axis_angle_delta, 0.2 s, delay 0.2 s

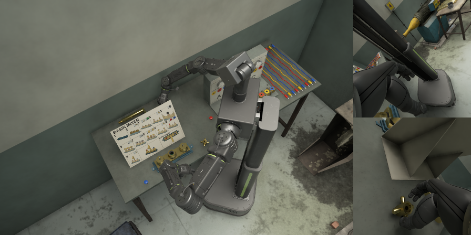R 557 -226 41, 9 0 -100, 11 99 1, 44, tips 13 9 105, 20 66 105, 5 67 105, -8 33 55, -18 33 50. L 261 280 141, 0 0 -100, 86 51 0, 62, tips 13 -2 105, 20 -77 106, 5 -77 106, -8 -34 55, -18 -33 50. Base. Camera 57 791 1692, 20 -49 -85, -96 -26 -8

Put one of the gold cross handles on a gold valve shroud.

right position: 0.0 0.0 -0.6; rotation: -0.69 -0.71 -0.10 0.1; gripper: 3.1; thumb: 0.0 0.6 0.0; index: 0.0 -0.8 0.0; middle: 0.0 -0.8 0.0; little: 0.0 0.0 0.0
left rotation: 1.00 0.06 -0.02 0.1; gripper: 6.2; thumb: 0.0 0.0 0.0; index: 0.0 -0.1 0.0; middle: 0.0 0.0 0.0; ring: 0.0 0.0 -0.1; little: 0.0 0.0 0.0
base: 0.0 0.0 0.0
